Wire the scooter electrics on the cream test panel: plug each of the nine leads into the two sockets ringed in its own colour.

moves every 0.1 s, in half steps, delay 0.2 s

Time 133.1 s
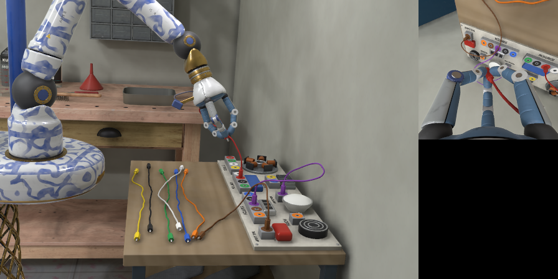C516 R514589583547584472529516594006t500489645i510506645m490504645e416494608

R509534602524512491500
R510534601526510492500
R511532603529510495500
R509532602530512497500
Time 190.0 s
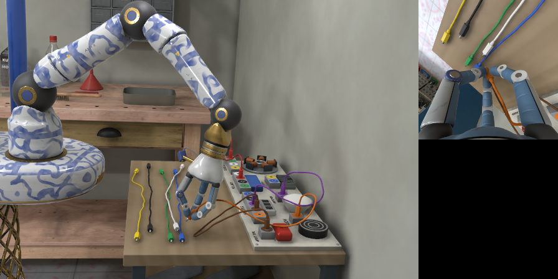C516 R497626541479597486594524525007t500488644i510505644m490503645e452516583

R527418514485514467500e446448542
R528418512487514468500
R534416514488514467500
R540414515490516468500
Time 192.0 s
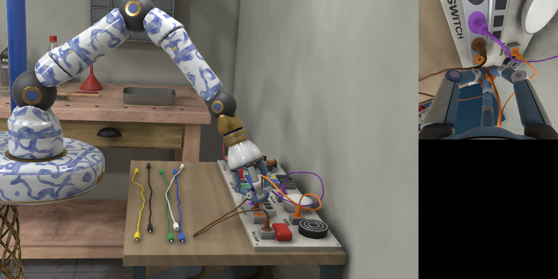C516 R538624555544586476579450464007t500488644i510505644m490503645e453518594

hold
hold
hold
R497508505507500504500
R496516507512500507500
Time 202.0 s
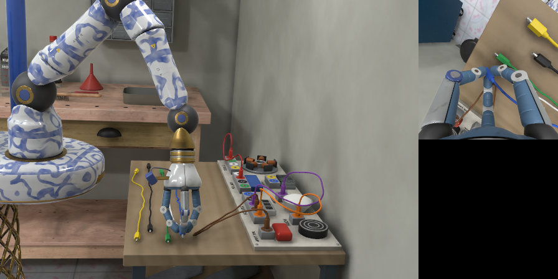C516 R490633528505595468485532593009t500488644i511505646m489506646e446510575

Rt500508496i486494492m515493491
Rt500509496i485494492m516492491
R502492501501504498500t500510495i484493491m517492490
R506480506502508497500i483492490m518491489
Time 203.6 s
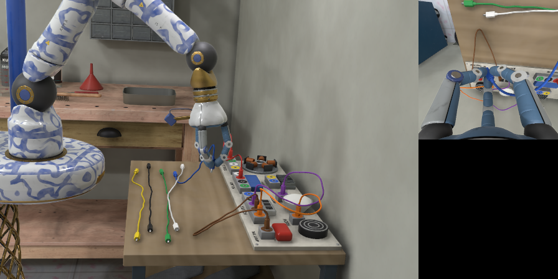C516 R508596553518598491544500590007t500489644i510505645m490505645e428497580

R540446560517530487500
R544450562516530486500
R542462561517532484500
R539478559518532486500
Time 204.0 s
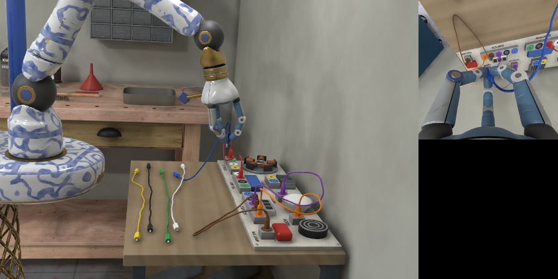C516 R517584567527596498563484576007t500489644i510505645m490505645e426495583

R536506553517530487500
R531542545517530487500e516510519
R524566536518532486500
R519578530517532484500i475489482m525488482
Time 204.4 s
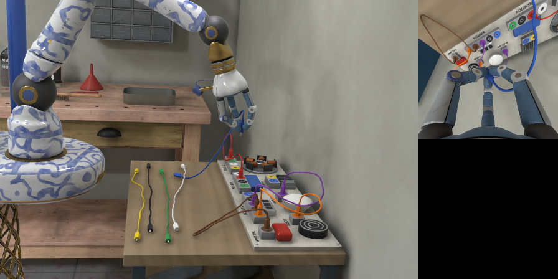C516 R525585578536593503577468556007t500489644i510505645m490505645e428496587

R517584525517530484500
R516586527517530484500
R515588526516530486500
R513584525516530486500
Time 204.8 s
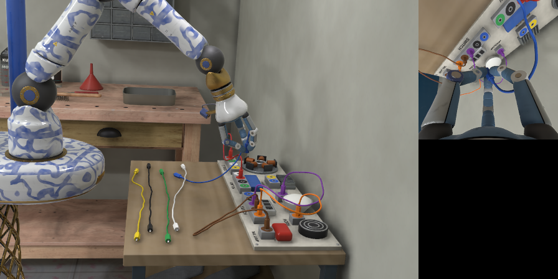C516 R530603585547588505583454531007t500489644i510505645m490506645e435500589

R512578519512524489500
R509570512510516492500
R505554508506510494500
R501534503i474490482
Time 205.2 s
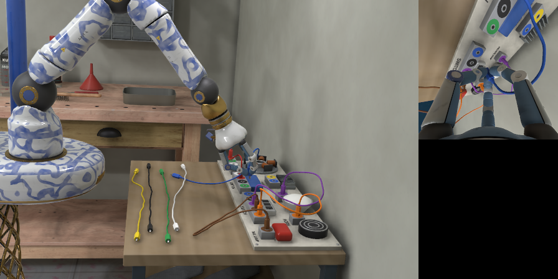C516 R533620590554584504583446512007t500489644i510505645m490506645e444508586

R499518502
hold
hold
hold
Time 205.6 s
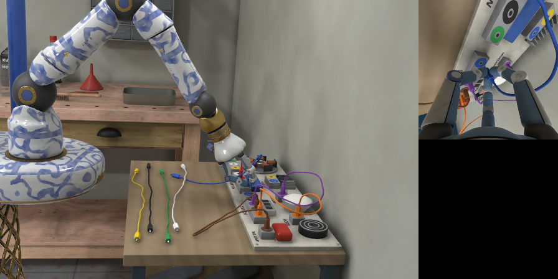C516 R533625590556583504583444509007t500490644i510506645m490506645e447510584

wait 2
R498508499502500515500
R498514499504500528500
R503512499502500520500
R505508496
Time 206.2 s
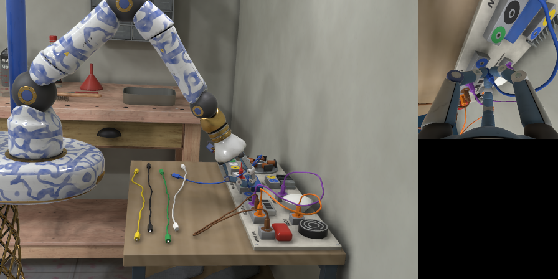C516 R533626590549587505586450509007t500490644i510506645m490506645e449512589

R502508497
R500508500i474490482m526488482
R500510500
R500512500
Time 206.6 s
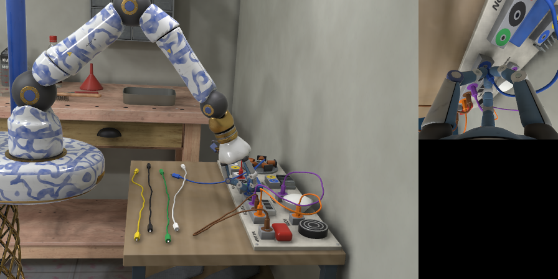C516 R533628589544590505589455509006t500490644i510506645m490506645e450513590

R500510500
hold
hold
R501514498t500517489i470486477m530485476
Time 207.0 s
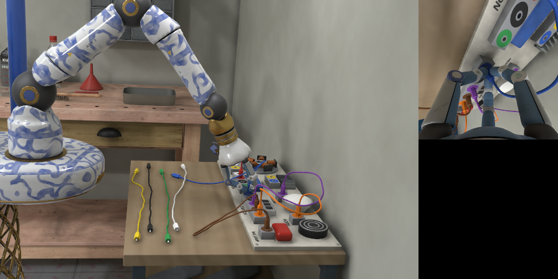C516 R533629590545589505589455509006t500491643i510507645m490506645e451514590

R503520499t500521485i466483470m535482469
R502520501i465483469m535482468
R499520502
R500520500m535481468
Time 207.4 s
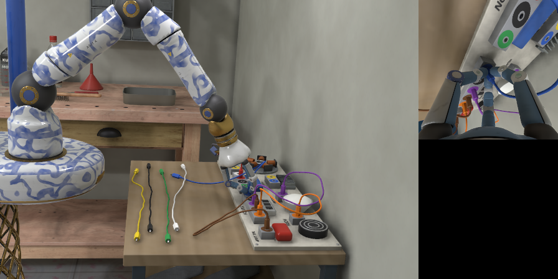C516 R533630590545589505589455509005t500492643i510507645m490507645e451515590

R501518498t500520486i468479469m533479468
hold
R503516499
hold
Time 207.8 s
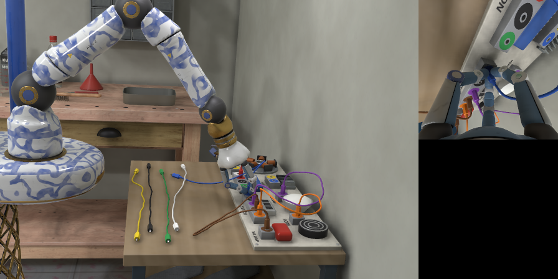C516 R533631590545589505589455509005t500493641i509508645m491507645e452515589

hold
R501510498
R501504498t500515491i474483479m527483479
R498502499t500505497i490494494m510494494
Rt500500499i500501500m500501500
Rt500499500i500501500m499501500
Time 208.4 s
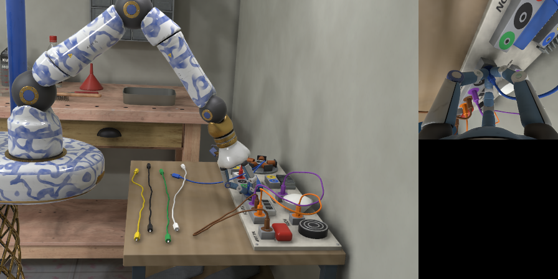C516 R533631590545589505589455509005t500492642i510507645m490507645e451515589

Rt500499500i501501500
Rt500499500m500500499
Rt500498500m499500499
R500496500t500496500i501500499m498501499
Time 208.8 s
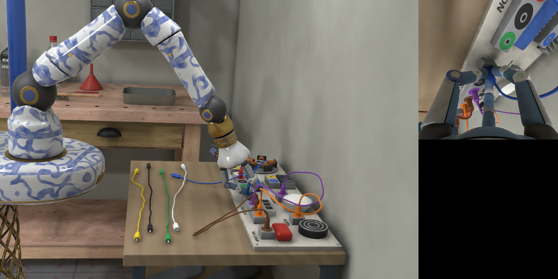C516 R533631589544590505589455509010t500491641i512510646m488509646e451515589

R496486500
R483472497t500488503i509504500m492504501
R470458495t500486504i513506500m489505501
R460444496t500487504i512505501m490504501
R455436496i507502501
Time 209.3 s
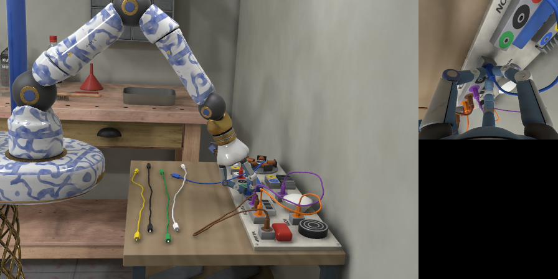C516 R530627589544589505589455509022t500483643i517511645m484511646e447510589

R461422495t500496502i502500501
R467410496t500498501
R474408496498496503500
R479412496494492506500t500499500
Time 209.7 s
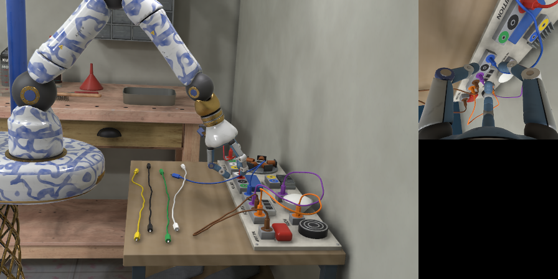C516 R522612588545589505589455509041t500472647i526514646m476515646e433499591

R485428493489484507500m499500500
R489444488485478509500t500503500i498499500m502499500
R489460484481474512500t500505500i493496500m507496500
R485472479480472513500t500505500i496498500m508495500e494498510
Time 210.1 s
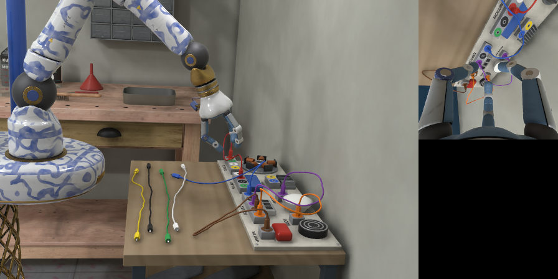C516 R517595587541591504589459519042t500471647i525514647m475515646e423494592

R483488475479472515500t500505500i495498500m504498500e499500506
R480502471479472515500t500505500i495498500m503498500e503500499
R478512467482470514500t500508497i490494496m509495496e506502499
R475520468482470514500t500502500i499499500m501499500e508504498
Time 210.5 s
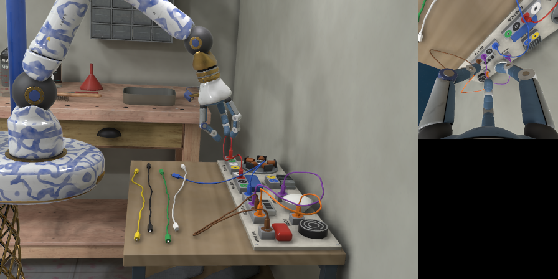C516 R513590582532595497586473543029t500477647i520512647m482511646e422494593

R476526471482470514500t500506498i493496497m507496497
R478528470483470516500t500513494i484491491m515491491
R478530470485470517500t500499501i502501502m498501502
R477532472485470517500i506504504m493504504
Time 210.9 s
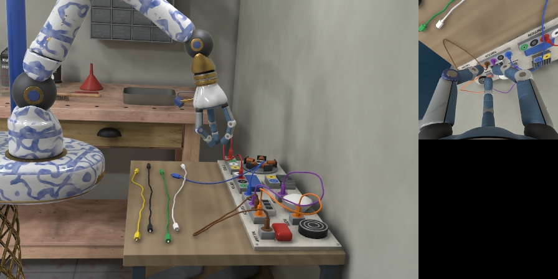C516 R507595575523597491575489565015t500484645i513508645m487507644e424495592

R477534472486468515500
R477536472489468514500
R477536469489468514500i502501500
R477536469491468515500
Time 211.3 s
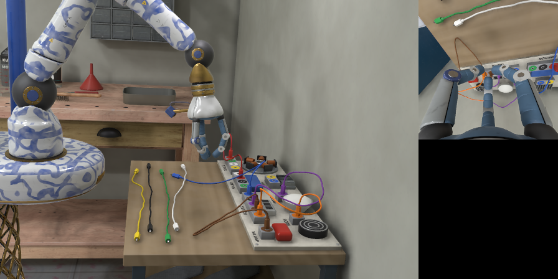C516 R502602568514598485558504581020t500482647i515509647m485509646e428496591

R476536471492466514500
R477538469493466512500
R475538468494466513500
R475538468494464513500
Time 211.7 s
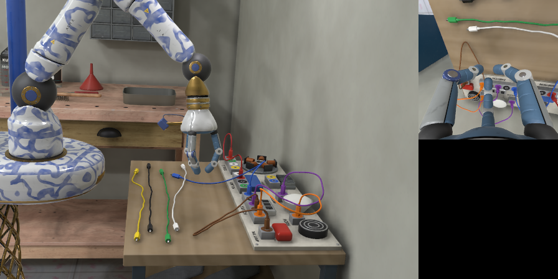C516 R497610561509598481535515592022t500481647i516510647m484509647e432498589

R475538468495464511500
R475538468498464511500
R475540468499464509500
R476542471497466508500
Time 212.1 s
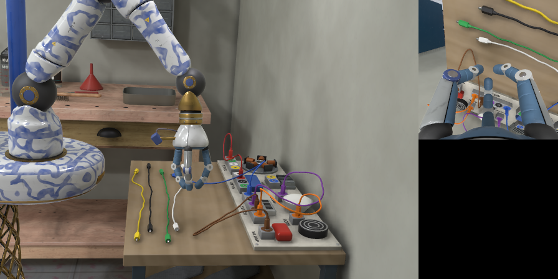C516 R492619554505598479508520598022t500481647i516510647m484510647e435500584

R481542477499468506500
R486544482500472504500
R491536488501482503500
R496524495499492502500
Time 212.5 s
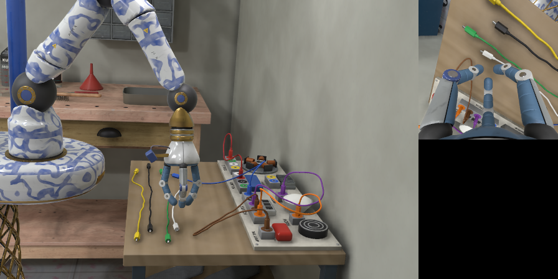C516 R487628549505598480482521596022t500481647i516510647m484510647e439503579

R498512499
hold
hold
hold
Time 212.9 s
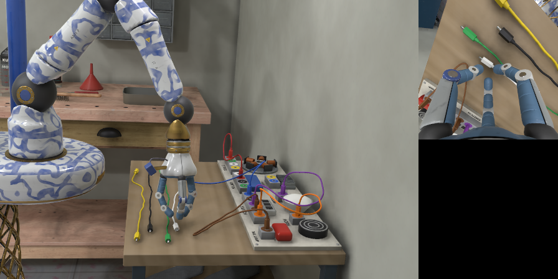C516 R487633548505598479476521595022t500481647i516510647m484510647e441505578

hold
R494510494501510498500
R490522489503520499500
R494526491503516499500
R499522494500506500500
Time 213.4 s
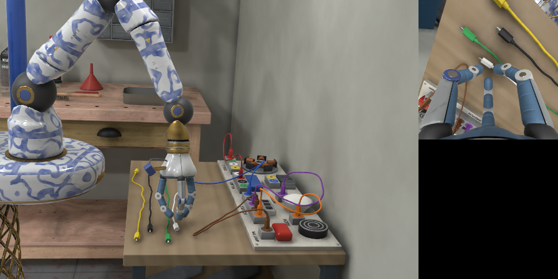C516 R486634547504598480481521596022t500481647i516510647m484510647e442506577

R500512493
R501506491t500499500
R502506489t500498501
R502508489t500500502i498498500m503498500
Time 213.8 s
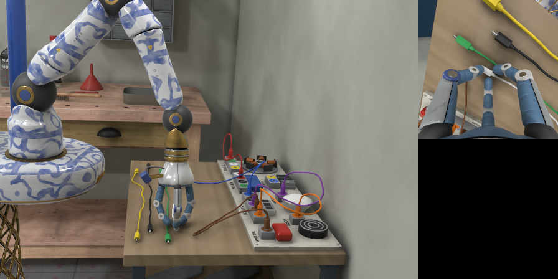C516 R485637545503598480486521597020t500483646i516510647m484510647e444508577

R501510491496500500500t500501502i496497500m504497500
R501510491489500498500t500502502m505497500
R501512494487500499500t500496501i496497500m501500499
R501512494487500499500i496497500m500500499
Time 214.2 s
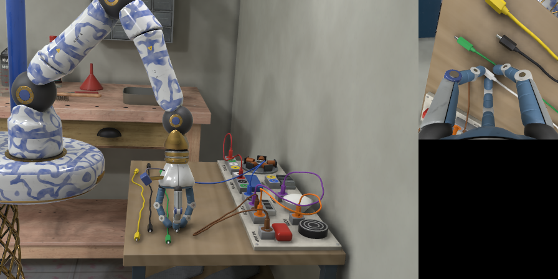C516 R486638543504597477486523596015t500487645i514509647m485508647e445509579

R501506494489500498500
R501496494494500499500t500503499i496497498m505497498
R501480494t500507498i493496496m510495496
R501466498t500508497i493495495m511495495e481482512
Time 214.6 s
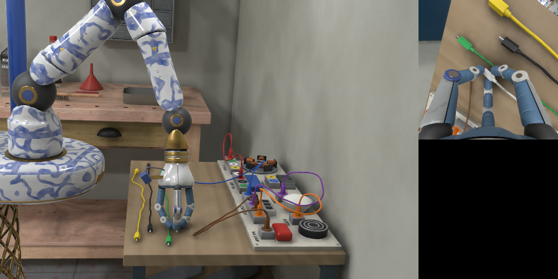C516 R486638542505595470486531594015t500483646i511507646m485508647e447510585

R500472500t500506497i492496495m510495495e486486510
Rt500506497i491496495m511495494e495494504
Rt500506497i490495494m512494494
Rt500507497i489495494m513494493
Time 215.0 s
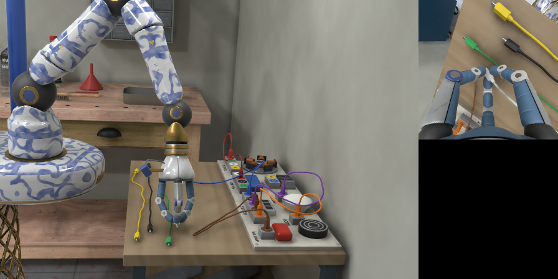C516 R486633542505595469486531594009t500487645i510505645m488506646e444507586

Rt500508497i488494493m513493493
Rt500508496i487494492m514493492
R501494503t500509495i486493491m515492491
R503480507502504501500t500510495i485493491m516492490
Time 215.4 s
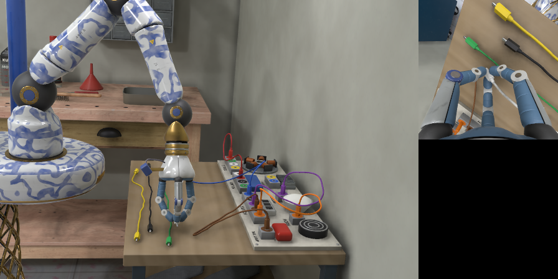C516 R486633542505595469486531594008t500488645i510504645m488506645e444507586

R508460517506510501500i484493490m517491489
R518442532511514502500t500511494i483492490m518491489
R525432551514518504500t500512494i482492489m519490489
R533432565516522505500t500512493i481491488m520490487
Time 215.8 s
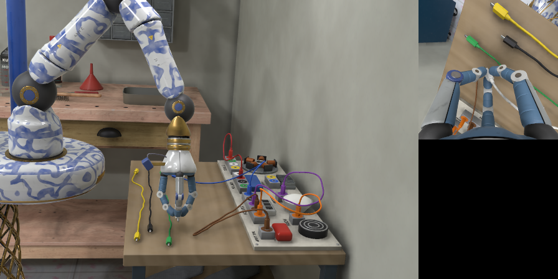C516 R487627545503596472491529595008t500488645i510504645m488506645e439503586

R536436574514522504500t500513492i481491487m521489486
R539440578515522502500t500514492i480490486m522489485
R540442579515524502500i479490486m522488485
R539444581516524501500t500515492i478489485m523488484
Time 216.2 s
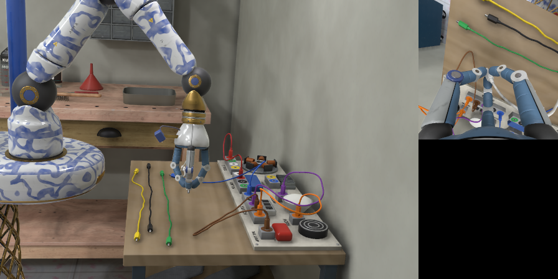C516 R494612559497598481505519598007t500489644i510504644m489506645e435500588

R539446581515524498500t500516491i477489484m524487483
R539448581515522498500t500516490i476489483m525487482
R541448582517522496500
R540448584516524493500
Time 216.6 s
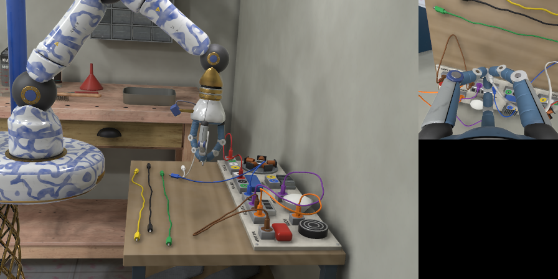C516 R502600577495600493523508597007t500489644i510504644m489506645e435500591

R538450583516524493500
R538450583517524492500
R539452581516524489500
R539454581517524487500
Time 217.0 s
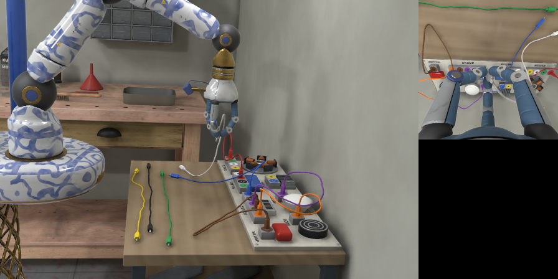C516 R511589596499600505540496592007t500489644i509504644m489506645e435501594

R534472578518522486500
R530502566519522484500
R525536555519524484500e496500514
R520572543521524482500e502504513
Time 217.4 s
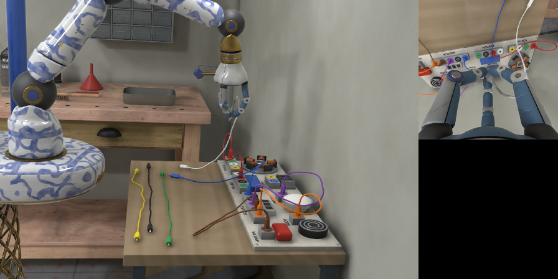C516 R519581613510598517554480582007t500489644i509504644m489506645e435501597

R517594537520522479500
R515600533520522479500
R512602531522522480500
R511598528522522480500
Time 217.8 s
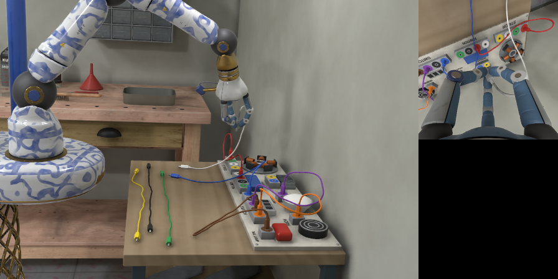C516 R525597624527592528563461567007t500489644i509504644m489506645e437503598

R508592521516518482500
R506580513510512487500
R503562507507508493500
R499540502
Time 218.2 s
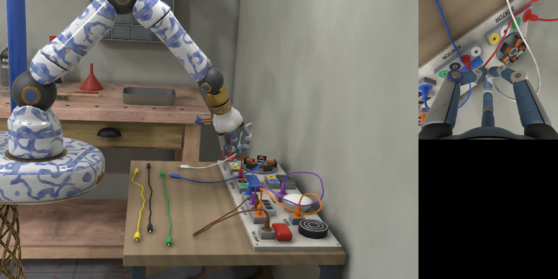C516 R528617630542584535566445551007t500489644i509504644m489506645e446510590

R498520499
R498508499
hold
hold
